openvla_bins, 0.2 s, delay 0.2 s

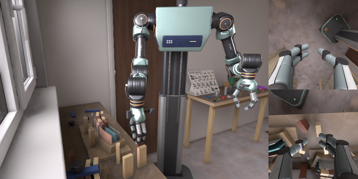R 11 212 730, 0 97 25, 45 22 -87, 29, tips 0 -23 145, 12 23 147, -12 23 147. L 568 87 873, 0 97 25, -61 -20 77, 23, tips 0 21 145, 12 -19 146, -12 -19 146. Base. Camera 1320, -1 -97 -25

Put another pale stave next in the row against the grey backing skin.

129 128 128 128 126 128 59 128 128 128 128 128 128 128 128 128 128 128 128 128 128 128 49 128 128 128 128 128 128 128 128 128 128 128 128
